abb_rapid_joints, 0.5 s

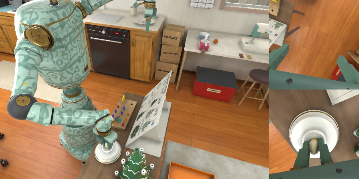R joints 45 68 -69 93 93 -78 162, 395 -429 59, 1 1 -100, 91 -41 0, 20. L joints 119 37 -103 81 149 -118 83, 517 231 429, 0 0 -100, 0 100 0, 110. Torso joints 412. Base. Camera 585 -862 824, -10 75 -65, 99 15 2
T_ROB_R: MoveAbsJ [45.0,67.6,-68.8,92.6,93.1,-77.9,161.5], vmax, fine, tool0;
T_ROB_R: g_MoveTo 20.3;
T_ROB_L: MoveAbsJ [119.1,36.7,-103.0,81.1,149.0,-117.6,82.7], vmax, fine, tool0;
T_ROB_L: g_MoveTo 110.0;
Set_torso [412.2];
Set_base [0.0,0.0,0.0];

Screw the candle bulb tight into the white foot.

T_ROB_R: MoveAbsJ [44.9,67.3,-68.8,92.1,92.8,-77.6,166.6], vmax, fine, tool0;
T_ROB_R: g_MoveTo 40.2;
T_ROB_L: MoveAbsJ [119.1,36.6,-103.0,81.0,149.0,-117.6,82.7], vmax, fine, tool0;
Set_base [0.0,0.1,0.0];
